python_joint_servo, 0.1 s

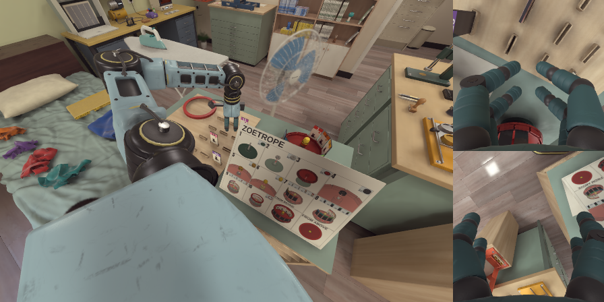R joints 128 54 -106 110 -65 97 144, 418 -215 355, 0 0 -100, 0 100 0, 112, tips 19 -66 131, 19 66 131, -19 66 131, -19 -66 131. L joints 67 98 -79 112 -92 77 70, 361 467 143, 1 0 -100, 56 83 0, 17, tips 18 17 131, 19 -17 131, -19 -17 131, -19 17 131. Torso joints 752. Base. Head 59 54. Camera 91 64 622, 30 50 -81, 85 -52 0
right.servo_j([2.234, 0.948, -1.851, 1.914, -1.126, 1.699, 2.511])
right.gripper.move(0.112)
right.move_thumb(0.019, -0.066, 0.131)
right.move_index(0.019, 0.066, 0.131)
right.move_middle(-0.019, 0.066, 0.131)
right.move_ring(-0.019, -0.066, 0.131)
left.servo_j([1.173, 1.711, -1.384, 1.952, -1.601, 1.348, 1.229])
left.gripper.move(0.017)
left.move_thumb(0.018, 0.017, 0.131)
left.move_index(0.019, -0.017, 0.131)
left.move_middle(-0.019, -0.017, 0.131)
left.move_ring(-0.019, 0.017, 0.131)
torso.move(0.752)
base.move(0.000, 0.000, 0.000)
head.move(1.023, 0.942)

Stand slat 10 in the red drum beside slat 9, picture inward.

right.servo_j([2.234, 0.948, -1.852, 1.915, -1.127, 1.698, 2.511])
left.servo_j([1.140, 1.856, -1.425, 2.138, -1.616, 1.282, 1.051])
left.gripper.move(0.018)
left.move_index(0.019, -0.018, 0.131)
left.move_middle(-0.019, -0.018, 0.131)
left.move_ring(-0.019, 0.018, 0.131)
head.move(1.021, 0.941)
